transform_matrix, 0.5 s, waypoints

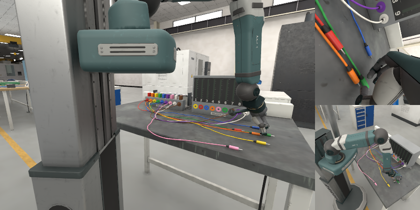R 571 229 11, 38 -25 -89, 55 83 0, 11, tips 18 28 106, 18 65 107, 6 43 74. Base. Camera 129 -393 260, -5 98 -20, 100 5 0
matrix: -0.743 0.553 0.378 0.571 0.491 0.834 -0.254 0.229 -0.456 -0.003 -0.890 0.011; gripper: 0.011; thumb: 0.018 0.028 0.106; index: 0.018 0.065 0.107; middle: 0.006 0.043 0.074
base: 0.000 0.000 0.000

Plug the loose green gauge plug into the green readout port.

matrix: -0.743 0.552 0.378 0.572 0.491 0.834 -0.254 0.230 -0.456 -0.003 -0.890 -0.004; gripper: 0.004; thumb: 0.018 0.033 0.106; index: 0.018 0.059 0.108
base: 0.000 0.000 0.001
